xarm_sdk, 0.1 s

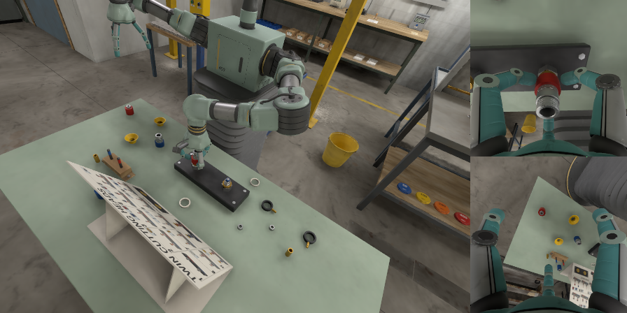R 345 -350 310, 0 0 -100, 0 100 0, 142, tips 0 -82 147, 71 41 147, -71 41 147. L 443 131 65, 0 0 -100, 47 -88 0, 43, tips 0 29 133, 25 -15 132, -25 -15 133. Base. Camera 863 527 685, -62 -34 -71, -60 79 13
right.set_servo_cartesian([345.2, -350.4, 309.9, -179.9, 0.0, 180.0])
right.set_gripper_position(850)
right.move_thumb(0.0, -81.8, 146.7)
right.move_index(70.7, 40.8, 146.7)
right.move_middle(-70.7, 40.8, 146.7)
left.set_servo_cartesian([443.5, 130.8, 64.7, 179.9, 0.3, 28.4])
left.set_gripper_position(255)
left.move_thumb(0.0, 29.4, 132.5)
left.move_index(25.3, -15.0, 132.5)
left.move_middle(-25.4, -14.5, 132.8)
base.move(0.0, 0.0, 0.0)

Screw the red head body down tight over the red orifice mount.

right.set_servo_cartesian([345.1, -350.4, 310.0, -179.8, 0.1, 180.0])
left.set_servo_cartesian([443.3, 131.0, 64.5, 180.0, 0.2, 59.7])
left.move_thumb(0.0, 29.5, 132.5)
left.move_index(25.2, -14.8, 132.4)
left.move_middle(-26.1, -14.6, 132.7)
